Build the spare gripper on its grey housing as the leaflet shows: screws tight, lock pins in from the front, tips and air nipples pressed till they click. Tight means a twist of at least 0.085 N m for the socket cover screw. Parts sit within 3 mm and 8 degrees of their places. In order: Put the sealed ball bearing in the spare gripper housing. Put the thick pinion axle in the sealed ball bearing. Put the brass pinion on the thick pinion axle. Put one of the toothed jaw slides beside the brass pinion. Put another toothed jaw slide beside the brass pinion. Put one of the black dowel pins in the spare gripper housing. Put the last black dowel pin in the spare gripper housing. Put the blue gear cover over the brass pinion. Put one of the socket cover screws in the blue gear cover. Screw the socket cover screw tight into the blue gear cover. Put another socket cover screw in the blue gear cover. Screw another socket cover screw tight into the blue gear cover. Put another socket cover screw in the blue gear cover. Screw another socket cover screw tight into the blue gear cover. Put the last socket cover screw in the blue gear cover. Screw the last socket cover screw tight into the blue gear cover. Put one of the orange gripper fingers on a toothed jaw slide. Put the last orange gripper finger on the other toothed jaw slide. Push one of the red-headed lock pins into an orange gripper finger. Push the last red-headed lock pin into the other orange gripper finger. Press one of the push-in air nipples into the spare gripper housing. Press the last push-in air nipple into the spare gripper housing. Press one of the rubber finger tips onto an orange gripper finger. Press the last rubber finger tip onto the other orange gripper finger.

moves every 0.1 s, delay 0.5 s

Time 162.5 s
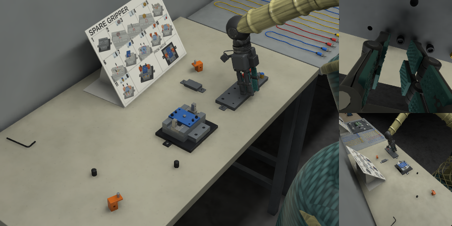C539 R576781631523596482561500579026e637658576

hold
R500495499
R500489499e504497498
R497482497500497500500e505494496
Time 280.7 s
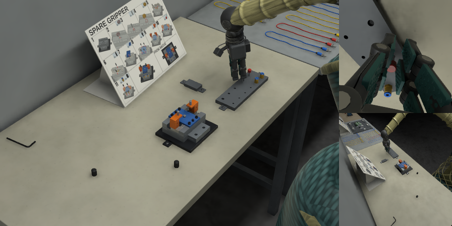C539 R568779651517599502488500599012e627657576

Re468492489
R500500500e470494489
Re480496493
hold
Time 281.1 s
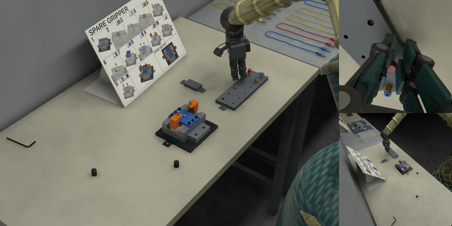C539 R568779651517599502488500599012e614650572

hold
hold
R500495499
R499489498500500501500
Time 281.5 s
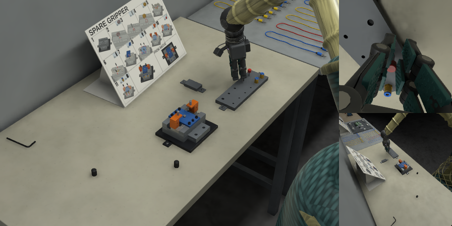C539 R568779651517599502488500599012e600647567

R497485494501501504500
R495485487502503508500
R489488472505507517500
R483492458508511526500
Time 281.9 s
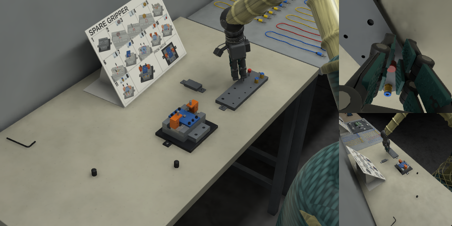C539 R568779651517598502488500599012e598646566

R480493449509513533500
R478493445509513536500
R478494445509513536500
R478495446509513535500
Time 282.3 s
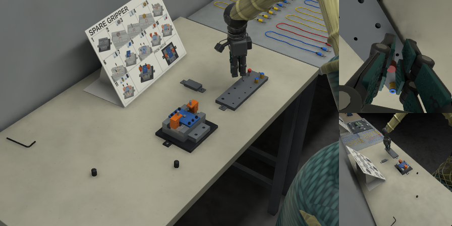C539 R567774649511599503490498599012e603641564

R479494448509512534500
R481494451508512532500
R482494454508511530500e552552520
R482495456508510530500e540561526
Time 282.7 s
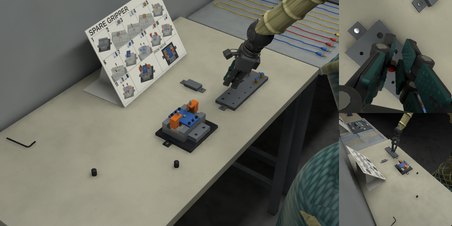C539 R557771625463590521516484597012e630629557

R483495457508510529500e533573530
R488498467506508523500e523570527
R491503477505506516500e511560522
R492505483504505513500e497545519
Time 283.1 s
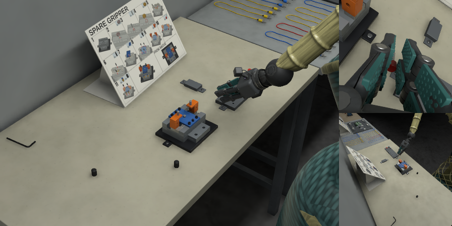C539 R549769603432560541542486590012e660638560

R491505488503503510500e485527515
R488504499502501505500
R489504506
R493502506
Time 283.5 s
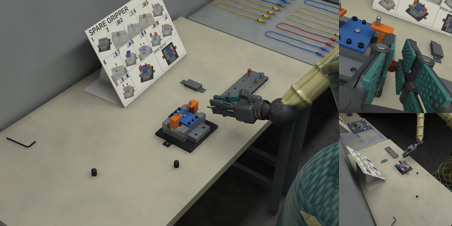C539 R543767587422528556557496582012e672664571

R496500502
R498499500
hold
hold
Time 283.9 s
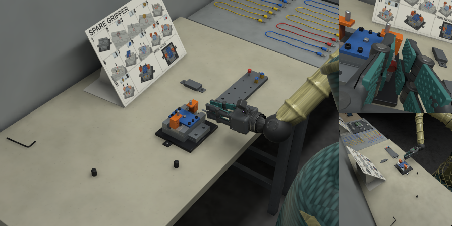C539 R539769584422517560561500579012e667677578

hold
hold
hold
R500500500
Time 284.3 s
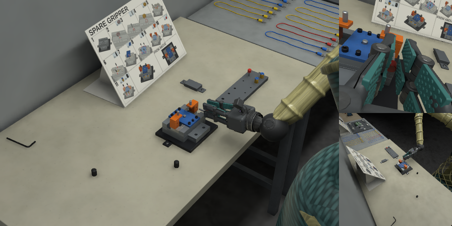C539 R537770586422517560561500579012e664677579

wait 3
R496500502500500501500
R492499505500499501500
R492499505
R493499504
R492499505
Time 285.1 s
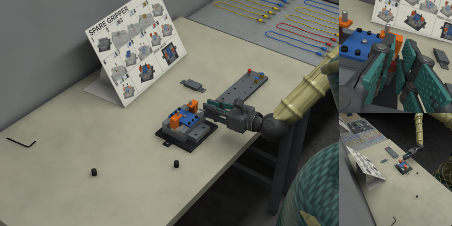C539 R537770586422517560561500579012e664677579

R491500507
R490500507
R491499506
R494499503
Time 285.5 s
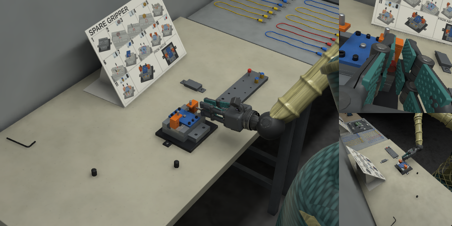C539 R534770588421517559560501580012e662676579

hold
hold
R500500500
R500500500500500500511
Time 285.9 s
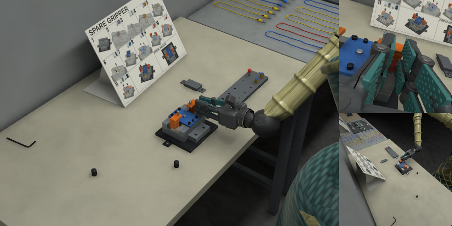C539 R531770590421517559560501580012e658676580

hold
hold
hold
hold
hold
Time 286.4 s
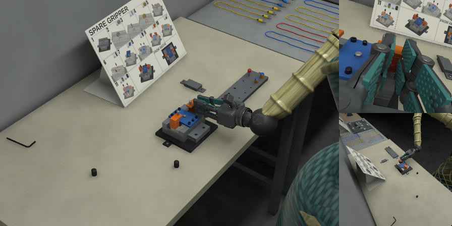C539 R529770591421517559560501580012e657675580

R507499494
R514497488e518504496
R514486489e522498493
R509477494e524490490
R502478502497495497500e532490485
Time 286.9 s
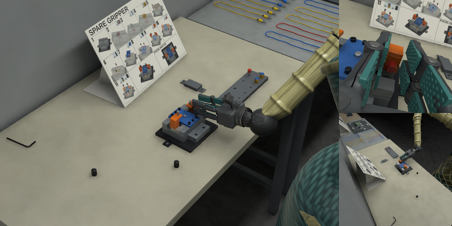C539 R529770591421517559560501580024e657675580

R498485509493491494500e533488483
R498487514491489493500e526482482
R497490516489488491500
R496495519486487487500e496459482
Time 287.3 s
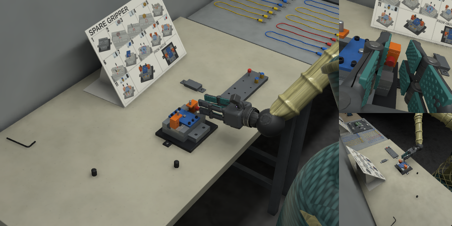C539 R535766588421517559560501580024e663675578

R496499523485487483500e481454485
R497501527484489479500e470456488
R498501528483492475500
R498500528484494472500
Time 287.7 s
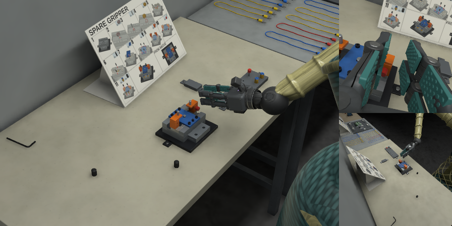C539 R534759592416530545549505587024e676669572

R497500526486498471500e429458491
R496500524488502471500e429470494
R498501525490506470500e430482497
R499502527492510468500e428492499
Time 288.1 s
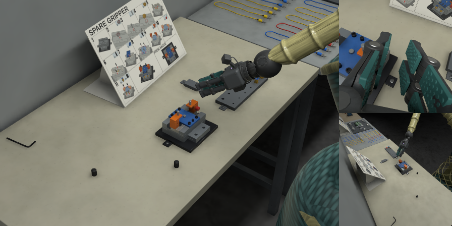C539 R533759603422559521536514592024e670652565

R498503527494511468500e424499499
R497505520496510474500e431502498
R498506512498507482500
R500504505500503491500
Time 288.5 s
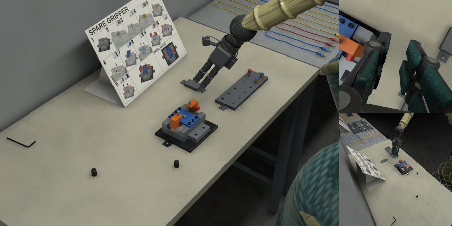C539 R532759614450586505540518590024e644636562

R500502501
hold
R499500499500500500500
R499500499
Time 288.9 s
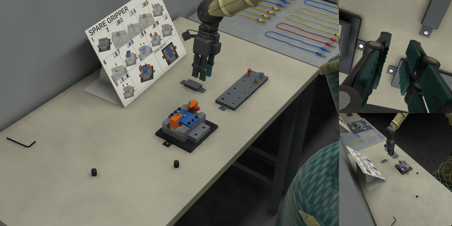C539 R532760625495600500559503581024e614635561

B498500497
B489500486
B476501470
R505497498 B468501459
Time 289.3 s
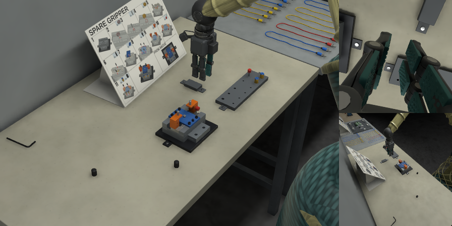C539 R532760626500600500560500580024e607636561

B468501460
B477501471
B490500488
R493503501
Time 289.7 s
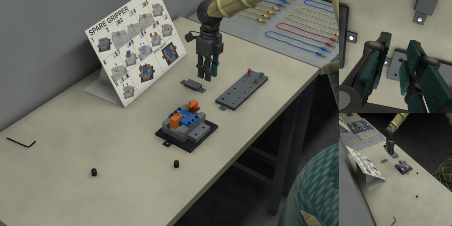C539 R541762627501600499563500578024e611636559

hold
hold
hold
hold
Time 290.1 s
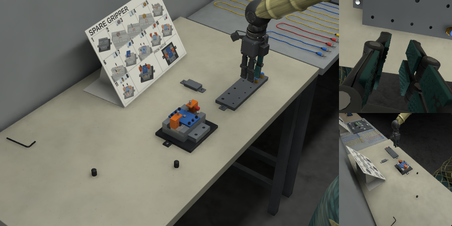C539 R574760623499600500571501571024e638636549

hold
hold
hold
hold
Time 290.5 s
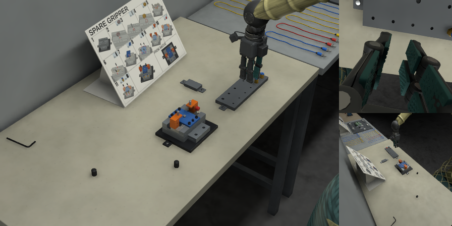C539 R573761623500600500571500571024e638636548

R499502508500494499504
R500505518499486497500
R501510531498478496500
R501514541498470494500
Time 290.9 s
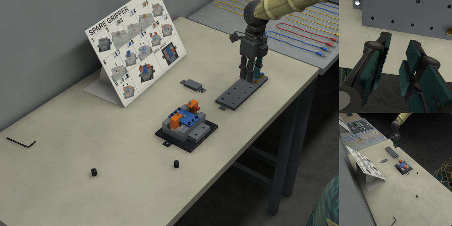C539 R573761623500600500571500571024e638636548

R500515548498465493500
R499515550498462493500
R500514543499467494500
R501512535500474496500
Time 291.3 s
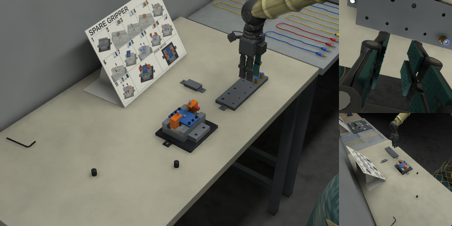C539 R573761627502600499563499577028e638639551

R500510522500483497500
R499509511501490498500
R498506505
R499503501501499500500
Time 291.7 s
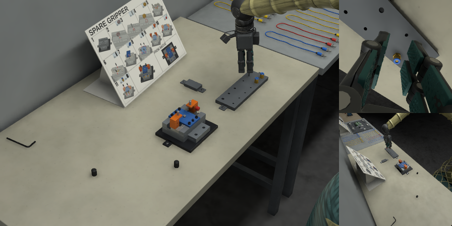C539 R573768648512599498517500599028e631658562

hold
R500501499
hold
hold
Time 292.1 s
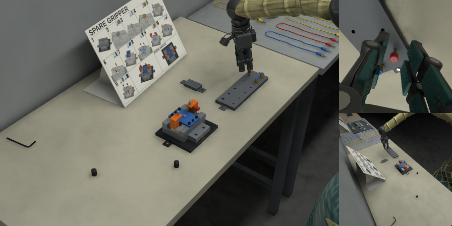C539 R574773659517598501489501599028e625670566

R500503500
R501508500
R501511500
R501510500
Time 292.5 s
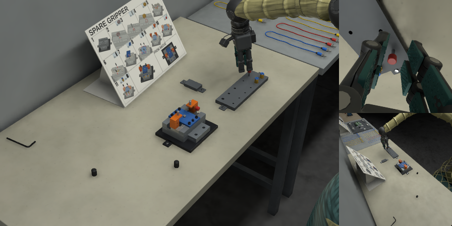C539 R573774659517598502488500599028e625670566

R501506499
hold
hold
R499498500500500500472
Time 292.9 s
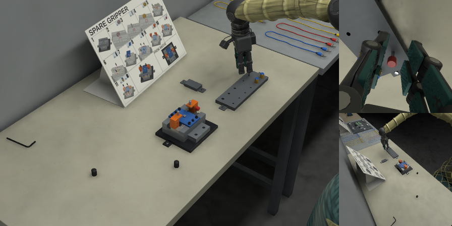C539 R574777659517598502488500599028e624671566

hold
hold
hold
hold
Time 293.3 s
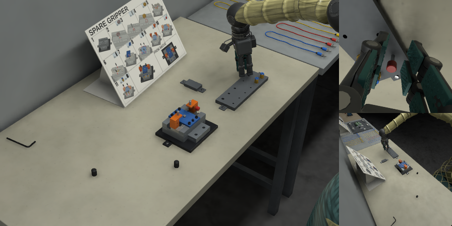C539 R574779659517598502488500599028e624673567

hold
R500494499
R500488499e505495499
R499479498e507491497
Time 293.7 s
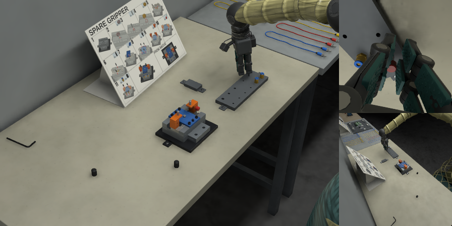C539 R574779659517598502488500599013e624673567

R497474494501501502500
R488475477503504510500
R479479459505507518500
R475485448506509523500
R472490444506510526500
R470493443506510527500e548471482
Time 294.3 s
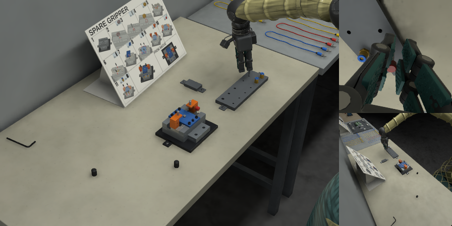C539 R574776659517598502488500599013e626670566

R471492444506509526500e537474482
R472492446506509525500e521472480
R473492448506509524500e501469477
R474493450505508523500
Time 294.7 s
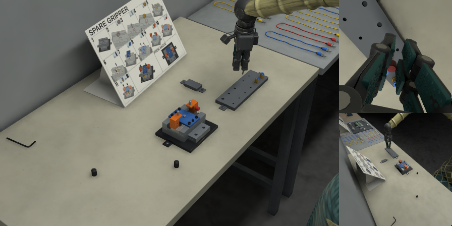C539 R567766644495599509498491600013e641653560

R476493452505508521500
R476493453505508521500e455469474
R475493451506509522500e460482482
R475493450507510524500
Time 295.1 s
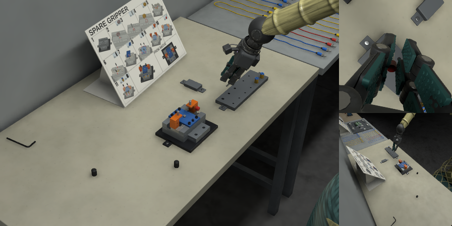C539 R554763620460589522518483597012e655640551

R474493447508510525500
R472494445508509525500
R473498446508509525500
R477508453506508523500
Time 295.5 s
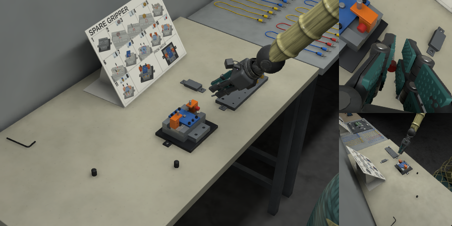C539 R544760601439572534533484593012e641624539

R485529472504505515500
R490541491
R490531503501500502500
R489514507
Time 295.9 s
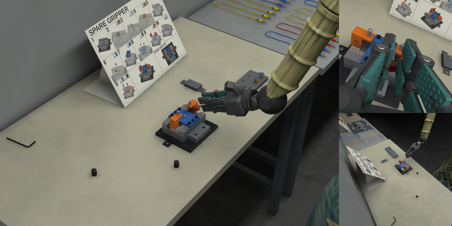C539 R532756575424539552553492584012e623624535

R492504505
R495500503
hold
R499500501
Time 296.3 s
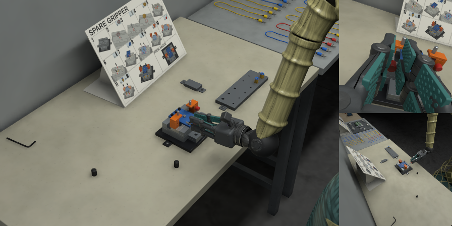C539 R525764562422519560561500579012e606643546

hold
hold
R496500502
R492499505500501500500
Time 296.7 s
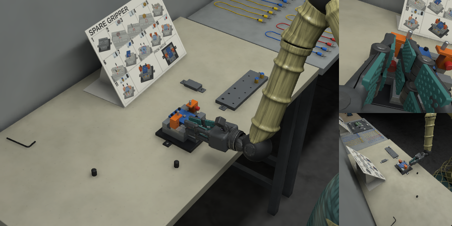C539 R521770564422517560561500579012e603647548

R491499505
R493500504
R493500505
R491499507
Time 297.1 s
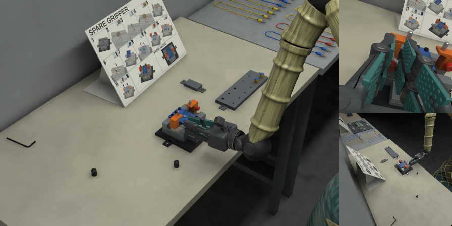C539 R521770565422517560561500579012e603647548

R490500507
R491500506
R495499504
hold
